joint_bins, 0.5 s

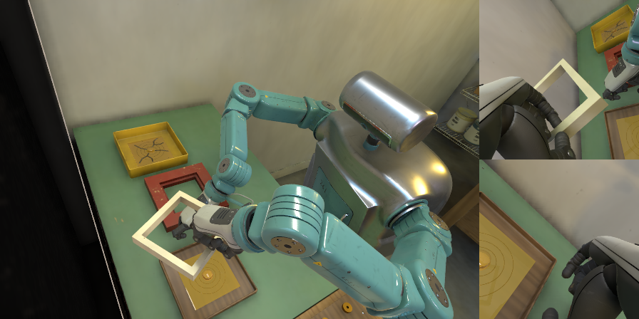R joints 117 13 -101 88 -113 67 -109, 620 8 67, -1 0 -100, 98 18 -1, 29, tips 16 16 107, 16 77 108, 6 43 74. L joints 128 30 -75 57 105 -86 -17, 642 183 303, 0 0 -100, -64 77 0, 0, tips 18 -35 106, 18 -58 109, 6 -35 74. Torso joints 162. Base. Camera 764 431 782, -35 -64 -68, -93 34 16

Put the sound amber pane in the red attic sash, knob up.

117 83 131 90 129 115 108 78 128 128 128 128 128 128 128 128 128 128 128 128 128 128 128 128 0 128 128 128 128 128 128 128 128 128 128 128 128 128
